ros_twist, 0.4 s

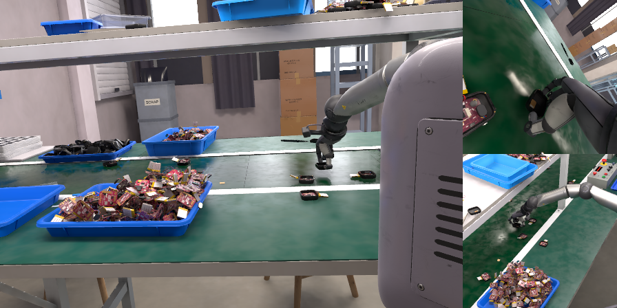R 596 -524 13, 0 0 -100, 79 -62 0, 26, tips 13 13 91, 13 67 91, 5 37 55, -8 34 50. Camera -17 303 291, 76 -61 -22, -64 -77 -7

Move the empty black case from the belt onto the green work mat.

twist: {linear: {x: -0.003, y: 0.006, z: 0.019}, angular: {x: 0.00, y: 0.00, z: 0.00}}
gripper: {position: 0.011}
thumb: {thumb_x: 0.000, thumb_y: 0.000, thumb_z: 0.000}
index: {index_x: 0.000, index_y: 0.000, index_z: 0.000}
middle: {middle_x: 0.000, middle_y: 0.003, middle_z: -0.004}
ring: {ring_x: 0.000, ring_y: 0.003, ring_z: -0.004}
